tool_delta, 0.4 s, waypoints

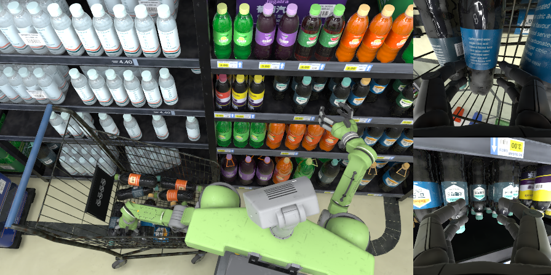R 435 1244 766, -22 25 94, -98 0 -22, 59, tips 19 -37 146, 18 38 147, -18 37 147, -18 -37 146. L -519 1869 447, -30 95 -13, 95 28 -13, 59, tips 18 38 147, 18 -37 146, -18 -37 147, -18 38 147. Base. Camera 2432, -5 88 47, 100 5 0

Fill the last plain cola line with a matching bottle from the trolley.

R500500500500500500499t500499501i500501500m500501500r500499500 L499501510499500500517t500508500i500491500m500491500r500508500 B500500500
